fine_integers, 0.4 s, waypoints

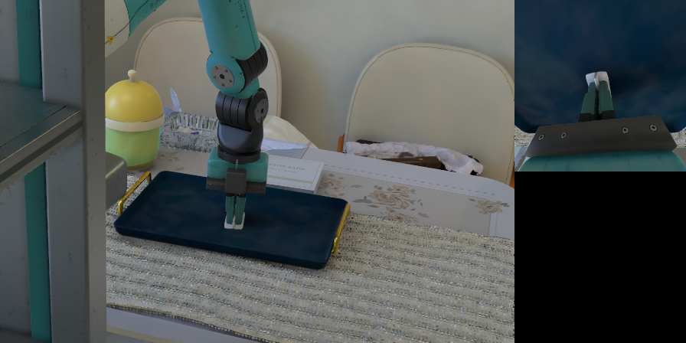R 656 -215 31, -1 0 -100, 23 -97 0, 3. Camera -562 -574 666, 88 24 -40, 29 -96 7
65566,-21482,3144,-31195,-3589,118,296

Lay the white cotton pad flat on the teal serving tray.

65575,-21491,2725,-31204,-3589,114,569
